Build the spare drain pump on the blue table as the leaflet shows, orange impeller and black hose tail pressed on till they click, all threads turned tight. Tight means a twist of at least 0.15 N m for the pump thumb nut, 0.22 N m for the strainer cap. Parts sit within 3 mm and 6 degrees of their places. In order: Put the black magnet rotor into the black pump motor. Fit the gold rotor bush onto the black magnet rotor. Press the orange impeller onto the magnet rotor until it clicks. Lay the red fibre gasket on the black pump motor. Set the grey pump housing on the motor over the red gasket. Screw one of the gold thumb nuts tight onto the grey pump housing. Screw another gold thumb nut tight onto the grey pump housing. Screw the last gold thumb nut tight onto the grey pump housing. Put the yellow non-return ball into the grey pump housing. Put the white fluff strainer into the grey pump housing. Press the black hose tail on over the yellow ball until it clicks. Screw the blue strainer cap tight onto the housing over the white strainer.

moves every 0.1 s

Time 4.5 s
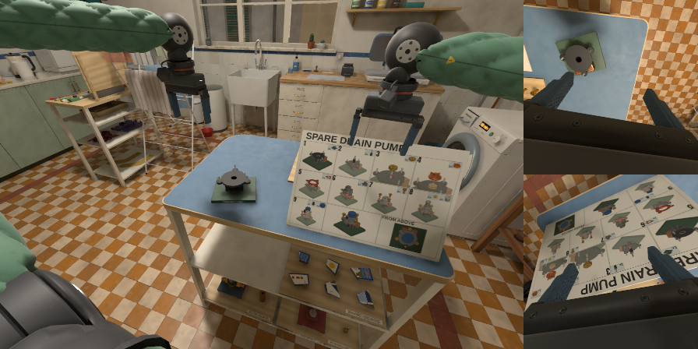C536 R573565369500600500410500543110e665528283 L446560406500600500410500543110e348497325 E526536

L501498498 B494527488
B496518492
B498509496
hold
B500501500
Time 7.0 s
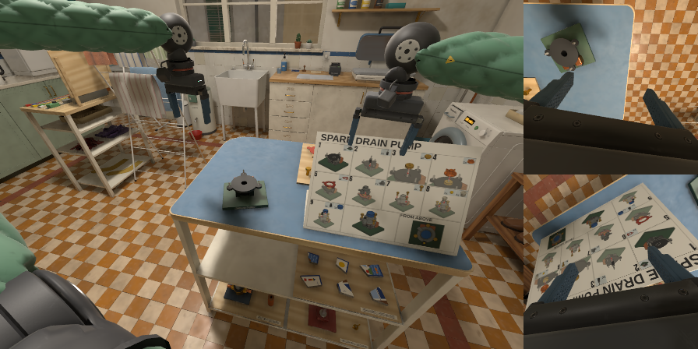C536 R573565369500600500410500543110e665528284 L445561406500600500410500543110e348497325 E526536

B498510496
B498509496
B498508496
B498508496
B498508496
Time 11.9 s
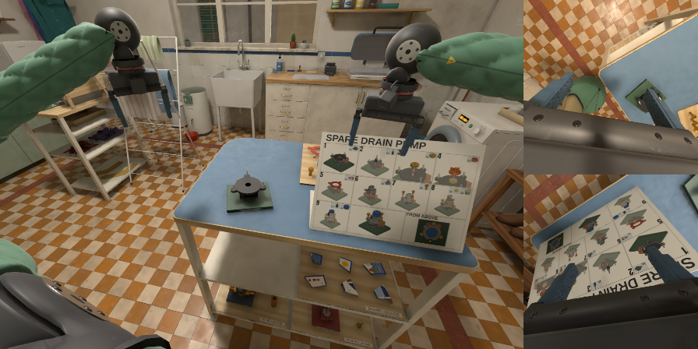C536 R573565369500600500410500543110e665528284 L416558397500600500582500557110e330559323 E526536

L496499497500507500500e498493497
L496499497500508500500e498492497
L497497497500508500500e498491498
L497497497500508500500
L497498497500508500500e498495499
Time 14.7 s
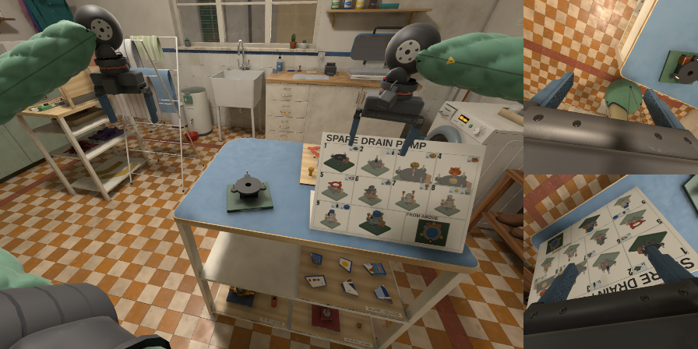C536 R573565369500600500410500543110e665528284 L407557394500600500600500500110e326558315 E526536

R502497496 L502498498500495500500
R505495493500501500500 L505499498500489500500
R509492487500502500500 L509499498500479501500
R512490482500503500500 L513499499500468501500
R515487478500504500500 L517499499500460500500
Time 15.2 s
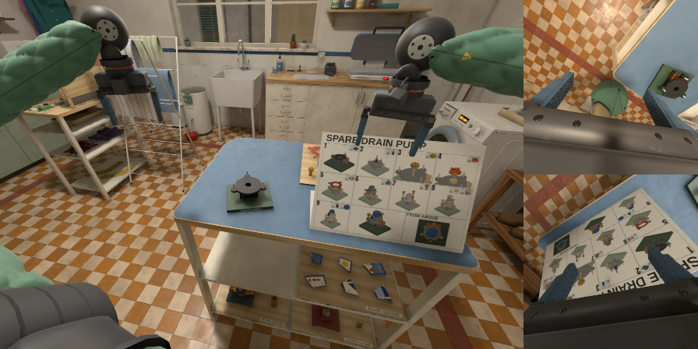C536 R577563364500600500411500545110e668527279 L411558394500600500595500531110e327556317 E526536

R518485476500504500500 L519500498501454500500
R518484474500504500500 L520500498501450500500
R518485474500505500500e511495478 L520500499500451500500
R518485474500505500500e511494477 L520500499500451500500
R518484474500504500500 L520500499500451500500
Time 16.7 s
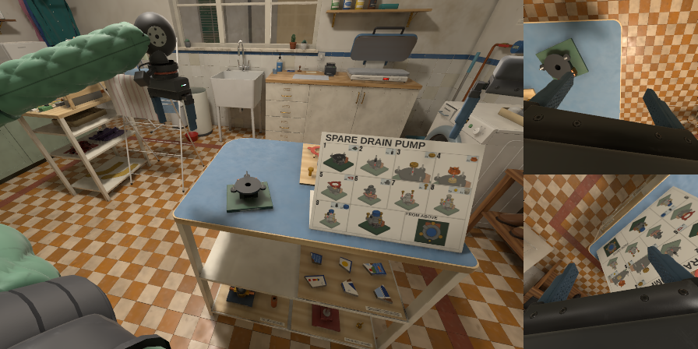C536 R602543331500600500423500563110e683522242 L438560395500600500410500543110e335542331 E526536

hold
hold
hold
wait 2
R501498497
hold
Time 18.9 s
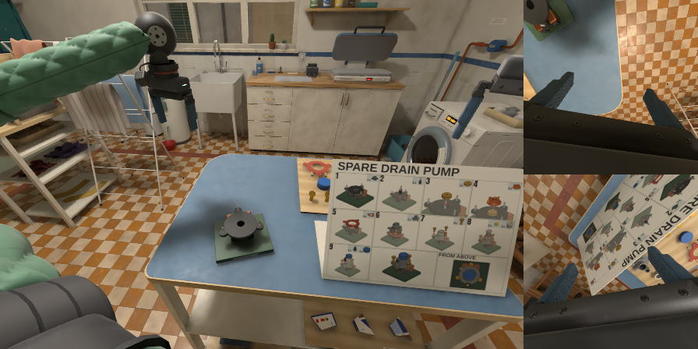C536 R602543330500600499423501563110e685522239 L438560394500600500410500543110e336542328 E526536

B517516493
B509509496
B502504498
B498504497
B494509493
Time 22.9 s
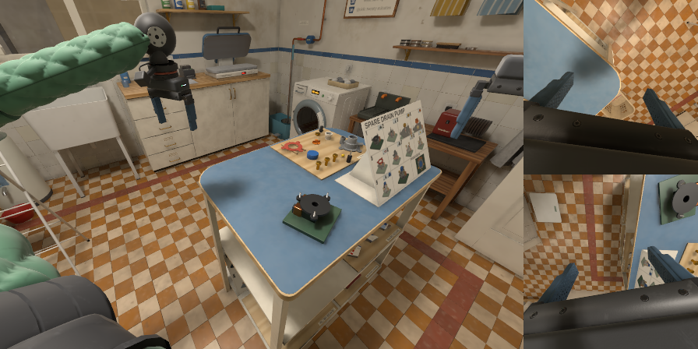C536 R601543331500600499423500563110e684522243 L437560395500600500410500543110e335542330 E526536

B494524475
B493527471
B492531468
B492535464
B491538460
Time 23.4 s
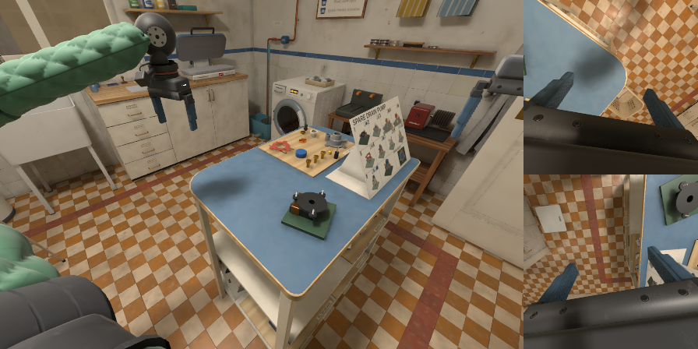C536 R601543331500600500423500563110e685522244 L438560395500600500410500543110e335542329 E526536

B490540458
B490545453
B490547451
B489549449
B488552446
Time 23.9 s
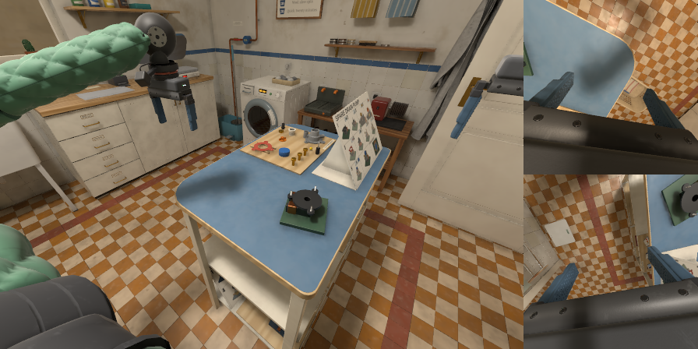C536 R601543331500600500423500563110e686522245 L438560395500600500410500543110e336542327 E526536

B488555443
B488556442
B487556441
B487557440
B487560437
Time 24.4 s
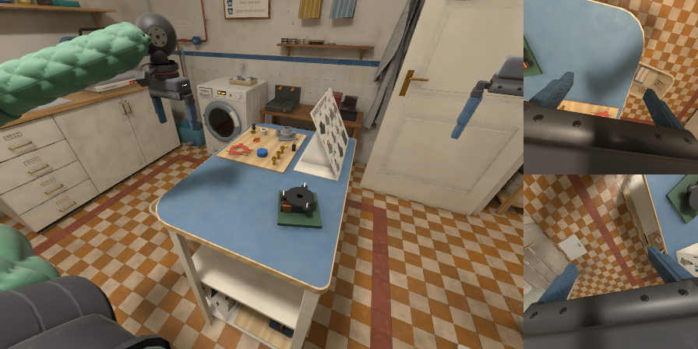C536 R602543331500600500423500563110e686522245 L438560395500600500410500543110e336542328 E526536

B488559438
B487562436
B487561437
B487561436
B487559438
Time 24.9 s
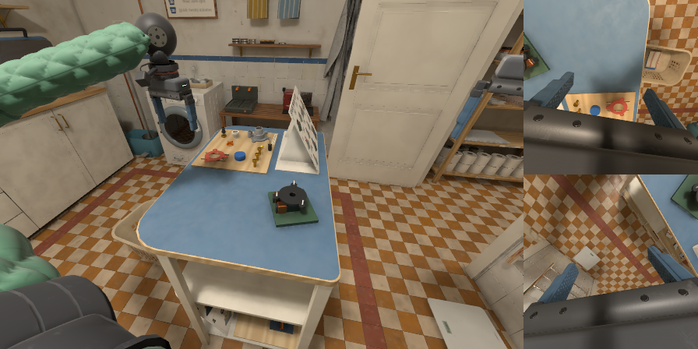C536 R602543331500600500423500563110e687522246 L438560395500600500410500543110e336542327 E526536

B487560437
B487558440
B488556442
B488557441
B488554444
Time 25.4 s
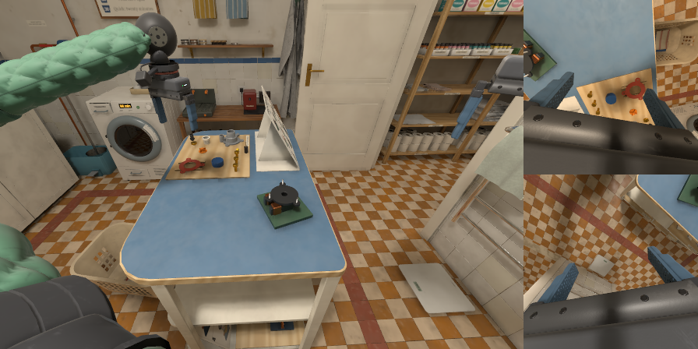C536 R602543331500600500423500563110e686522245 L438560395500600500410500543110e336542328 E526536

B489551447
B489549449
B489546452
B490543455
B491540458
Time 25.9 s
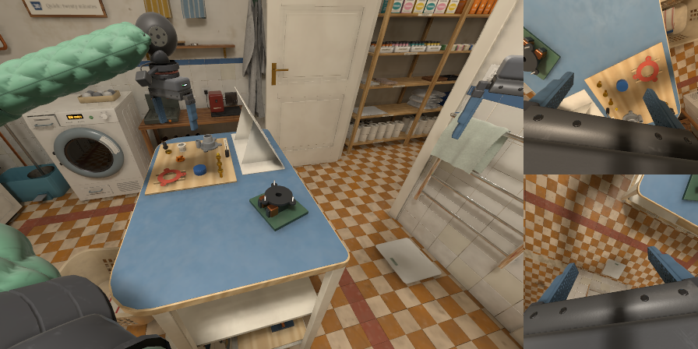C536 R602543331500600500423500563110e686522244 L438560395500600500410500543110e336542329 E526536

B492537461
B492534464
B492531468
B494526473
B494523475
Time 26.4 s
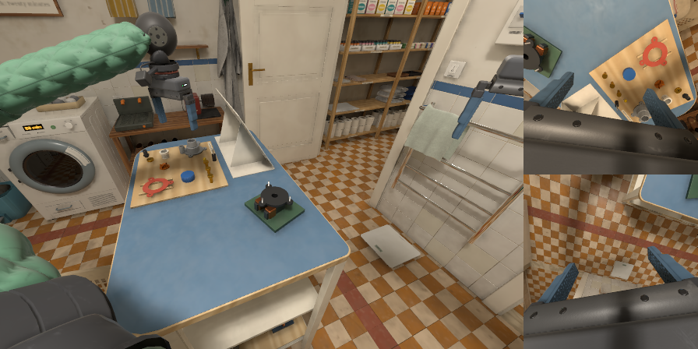C536 R602543331500600500423500563110e685522243 L438560395500600500410500543110e336542330 E526536

B495519480
B497514485
B497511488
B498507493
hold
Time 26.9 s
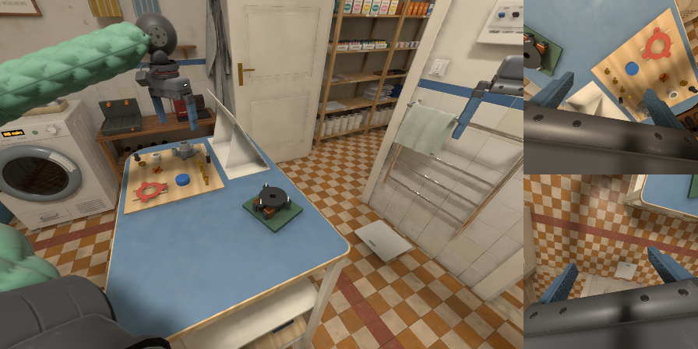C536 R602543331500600500423500563110e684522241 L438560395500600500410500543110e336542331 E526536

hold
hold
L500501505500502500500
L500504513500504500500
L500508525500507500500
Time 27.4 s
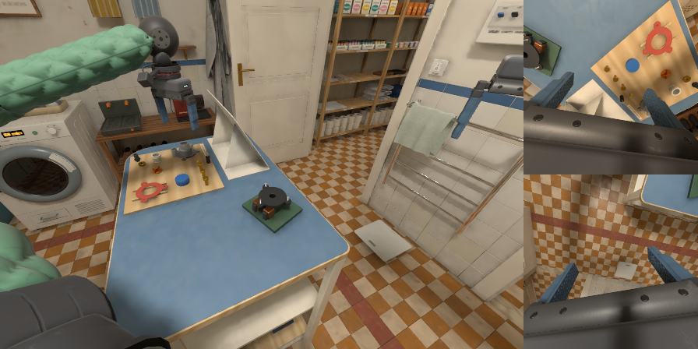C536 R602543331500600500423500563110e684522241 L438562399500600500412500547110e336541332 E526536

L501512535500511500500
L501515545501514500500
L502517551501515500460
L502518554501516500460
L501519554501516500460e527471524
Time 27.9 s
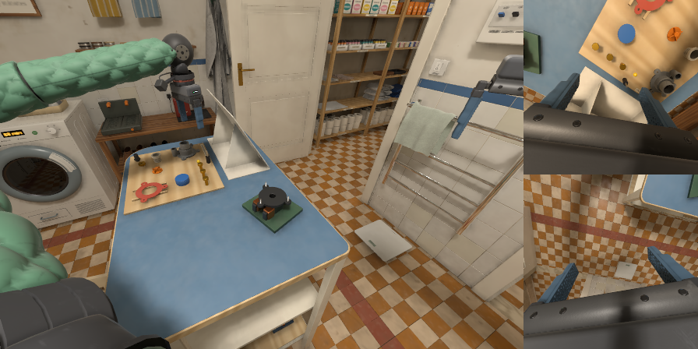C536 R602543331500600499423500563110e684522241 L438572426500600499428501569082e344534341 E526536

L501524552501516500460
L501527548502516500460
L501537539501516500469e526489523
L500544531501515500500e525489521
L500544520501513500500e522489517
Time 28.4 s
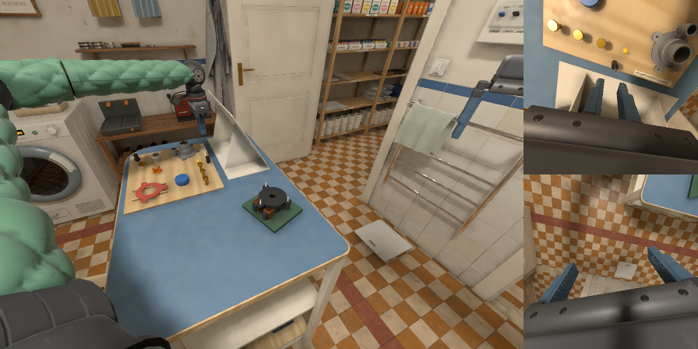C536 R602543330500600499423500563110e684522241 L438593448500600499451501587022e356525351 E526536

L500539510501510500500e517495514
L500529503501507500500
L501518500
L501507499501501499500
hold
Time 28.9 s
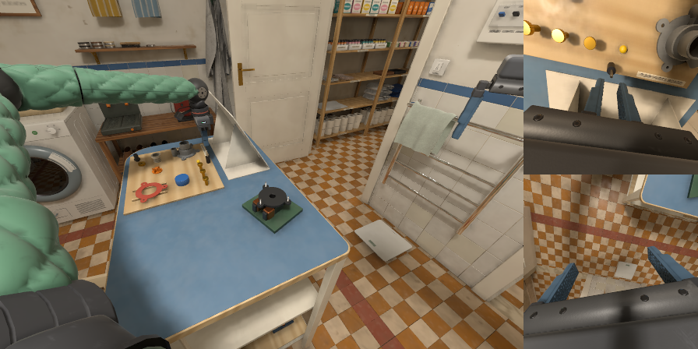C536 R601543330500600500423500563110e684522241 L438605450500600500459500591022e359525354 E526536

L500498498
hold
L500499499
L500507499e510495507
L499516498e513490508
L499519498
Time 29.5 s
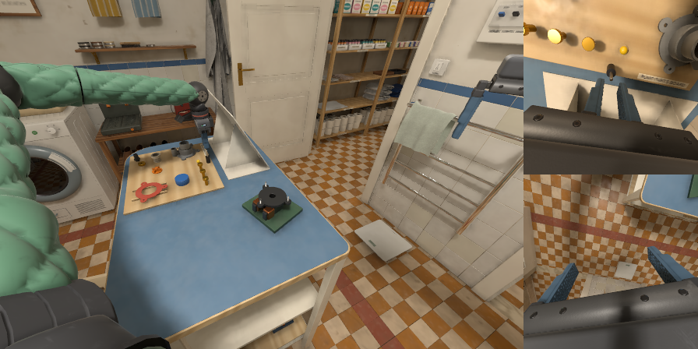C536 R602543330500600499423500563110e684522241 L438609450500600500459500591022e360523354 E526536

L499517498
L500515498
L500511499
L500505499
L501502498
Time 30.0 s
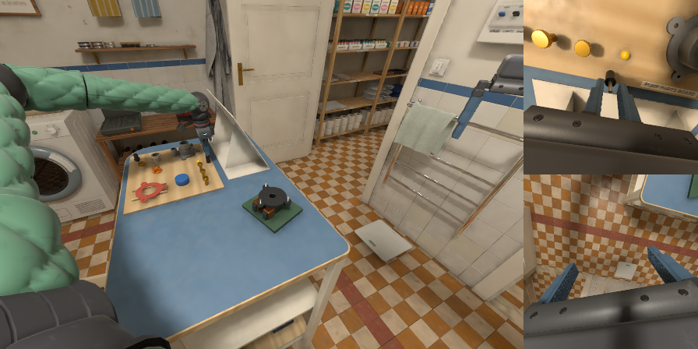C536 R601543330500600499423500563110e684522241 L437617450500600500459500591022e361524356 E526536

hold
hold
L500498499500500501478
hold
hold
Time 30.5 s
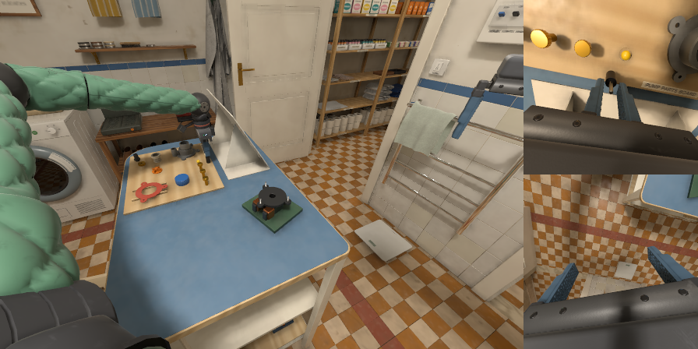C536 R602543330500600500423500563110e684522241 L438617450500600500459500591015e361524356 E526536

hold
hold
hold
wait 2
L500490498
L500481496
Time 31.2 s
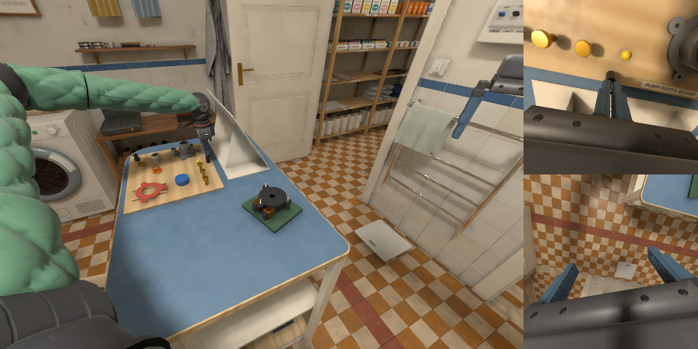C536 R602543330500600500423500563110e684522241 L438617450500600500459500591004e361524356 E526536

L501469487
L502462475
L505465459e482500483
L508474446e478508481
L512482440
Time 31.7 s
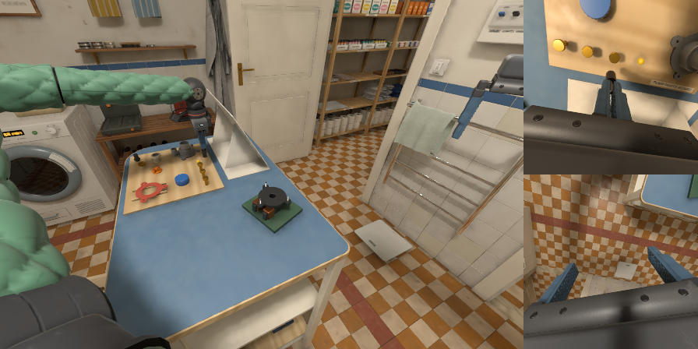C536 R601543330500600500423500563110e683522241 L439602437500600501459499591004e350525346 E526536

L517488440
L524492441
L529493442
L535492446e507490505
L541492450e515483512
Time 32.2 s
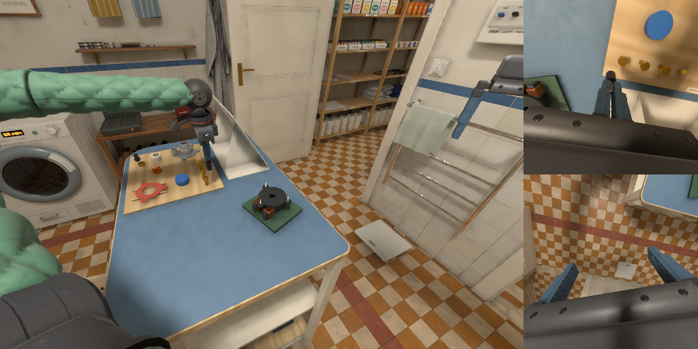C536 R602543330500600499423500563110e684522241 L454596404499600501459499591004e345526340 E526536

L547492455
L550492461
L556492466e544461528
L559493472
L561496479
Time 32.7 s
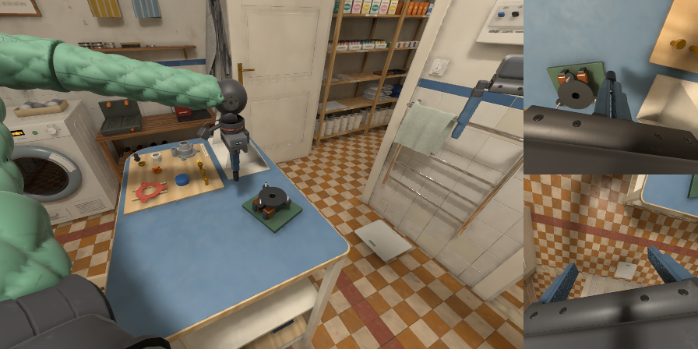C536 R602543331500600499423500563110e683522241 L482592385499600500459499591004e364508352 E526536

L561499483500500499500e563468531
L556505487e561478530
L547511492e555487526
L529514496
L512514498
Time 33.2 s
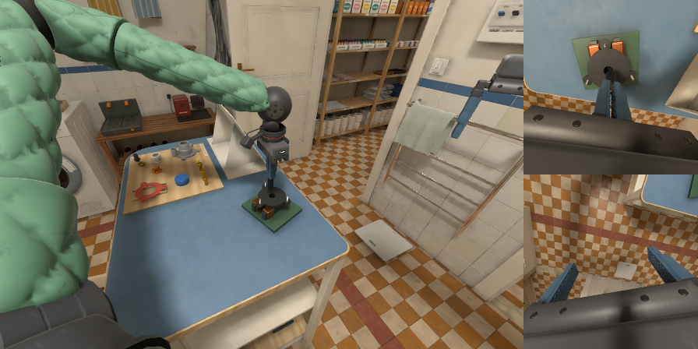C536 R601543330500600499423500563110e682522241 L507596379499600500459499591004e390496364 E526536

L502508499
L499503499
hold
hold
hold
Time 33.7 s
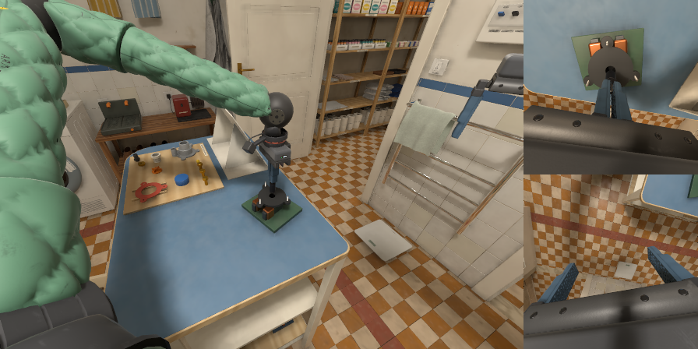C536 R601542330500600500423500563110e683522241 L508599379500600500459500591004e392497365 E526536

hold
hold
L499499499
hold
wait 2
L499500499
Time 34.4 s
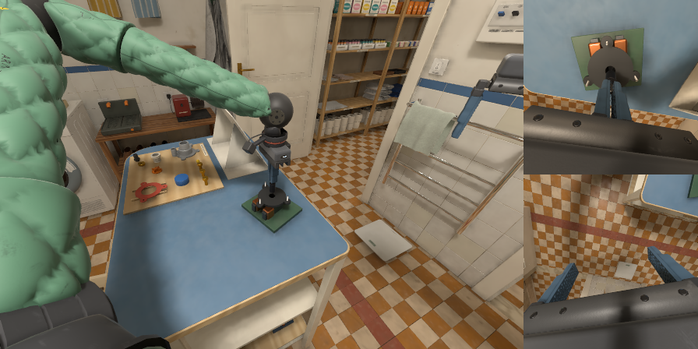C536 R601543330500600500423500563110e683522241 L508599379500600500459500591004e391497365 E526536

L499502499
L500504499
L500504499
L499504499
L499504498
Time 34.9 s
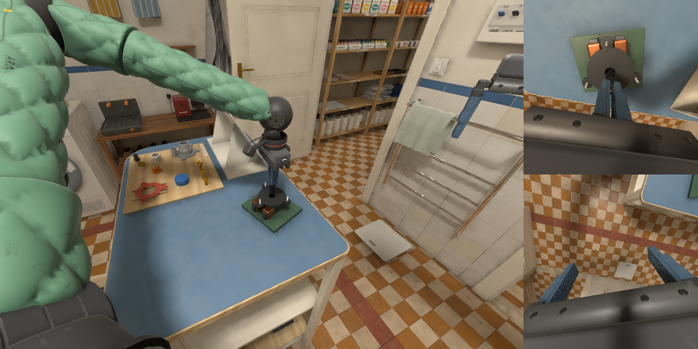C536 R601543330500600500423500563110e683522241 L508602379500600500459500591004e392497366 E526536

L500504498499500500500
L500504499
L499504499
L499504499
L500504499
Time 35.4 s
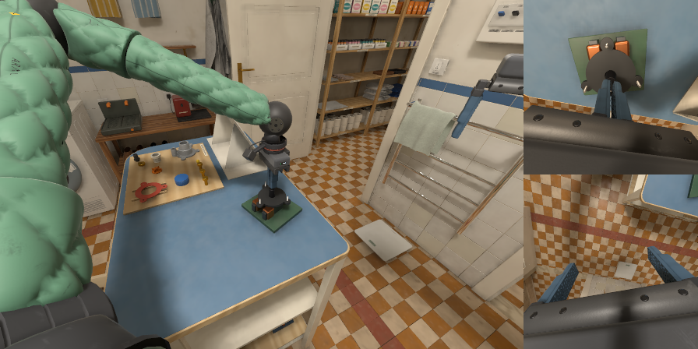C536 R601543330500600500423500563110e683522241 L508605379500600499459501591004e393498367 E526536

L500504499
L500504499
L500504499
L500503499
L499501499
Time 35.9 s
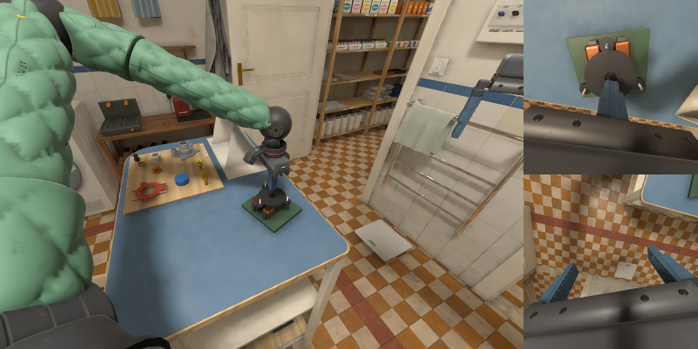C536 R601543330500600500423500563110e683522241 L508608379500600499459500591000e394499368 E526536

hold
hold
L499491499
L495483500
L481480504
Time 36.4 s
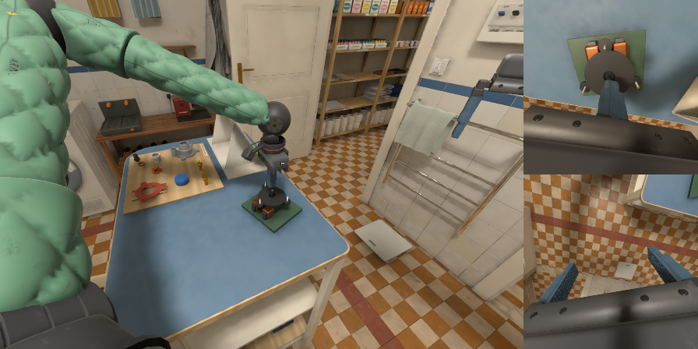C536 R601543330500600500423500563110e683522241 L507604379500600499459500591000e392498366 E526536

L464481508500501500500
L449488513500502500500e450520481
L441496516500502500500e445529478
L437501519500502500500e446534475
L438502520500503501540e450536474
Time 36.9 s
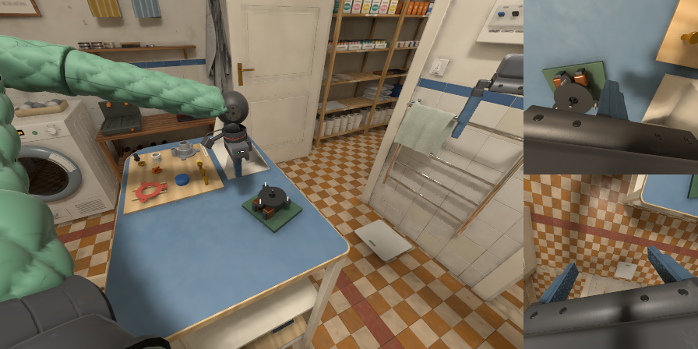C536 R601542330500600500423500563110e683522241 L477600388501600499462501593000e363510352 E526536

L440502520500504501540e455538474
L441502521501504501540e459539473
L440503522501504501534e464541473
L441503522500504501500e470542475
L441502524500504501500
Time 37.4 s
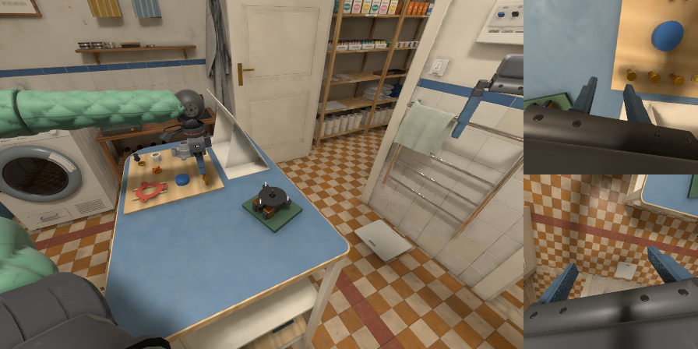C536 R602542331500600500423500563110e684522241 L444602400501600499470501595042e339536335 E526536

L441502525501504501500
L442502526501504501500
L441502528501504501500
L442502529501504501500
L443501529500503502500
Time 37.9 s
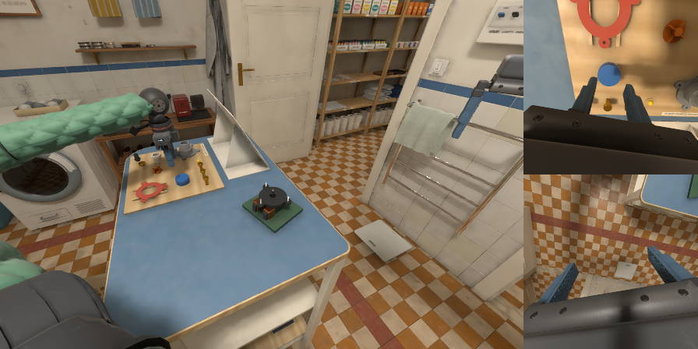C536 R602542331500600500423500563110e684522241 L413605415501600500477501597042e329560322 E526536

L442501530500504502500
L444501531501504501500
L445501532501504501500e500495501
L444501533501504501500e502486506
L446504534501503501500
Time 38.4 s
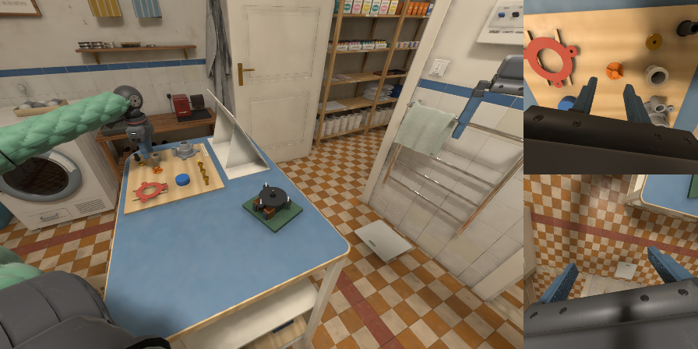C536 R602543331500600500423500563110e684522241 L382607432501600499485501599042e328565319 E526536

L448509534501502501500
L457517528501502501500
L467525521
L482523512501501501500
L493516504
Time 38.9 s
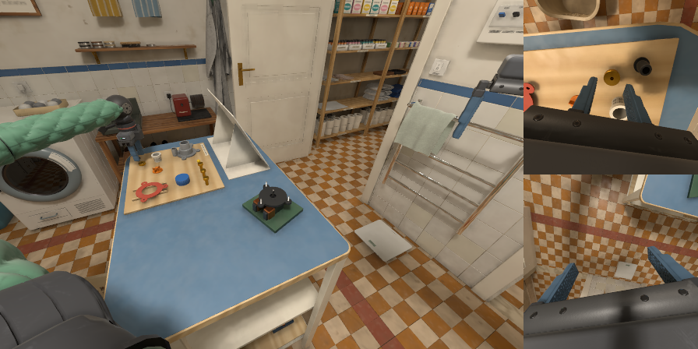C536 R602542330500600499423500563110e684522241 L365619444501600499488501599042e330559322 E526536

L498507500
L500500499
hold
hold
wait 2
L501497497
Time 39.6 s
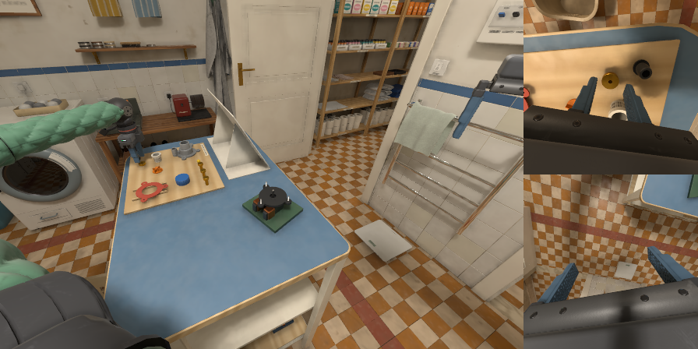C536 R602542330500600500423500563110e684522241 L364621444500600500488500599042e330559322 E526536

hold
hold
hold
L501503498
L500509499
